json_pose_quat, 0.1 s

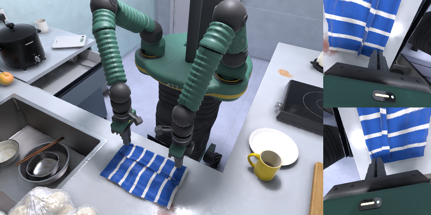R 475 -69 896, 0 0 -100, 100 8 0, 4. L 464 167 895, 0 0 -100, -100 -8 0, 5. Base. Camera 943 363 1669, -63 -36 -68, -50 87 0
{"right": {"position": [0.475, -0.069, 0.896], "rotation": [0.001, 0.679, 0.734, 0.000], "gripper": 0.004}, "left": {"position": [0.464, 0.167, 0.895], "rotation": [0.000, -0.735, 0.678, -0.002], "gripper": 0.005}, "base": [0.000, 0.000, 0.000]}

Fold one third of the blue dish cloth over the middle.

{"right": {"position": [0.476, -0.068, 0.896], "rotation": [-0.001, 0.679, 0.734, 0.000], "gripper": 0.007}, "left": {"position": [0.464, 0.166, 0.895], "gripper": 0.007}}
